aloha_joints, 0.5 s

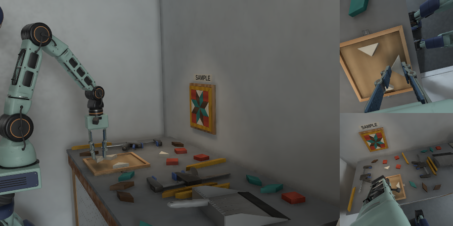R joints -17 13 4 127 -1 39 112, 371 130 63, 1 0 -100, -100 0 -1, 37. Torso joints 306. Base. Camera 12 -1453 472, 41 90 -14, 91 -42 -3
[-0.304, 0.222, 0.066, 2.224, -0.022, 0.688, 1.959, 0.27, 0.306, 0.000, 0.000, 0.000]

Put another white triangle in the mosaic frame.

[-0.306, 0.251, 0.064, 2.221, -0.022, 0.674, 1.967, 0.20, 0.306, 0.000, 0.000, 0.000]
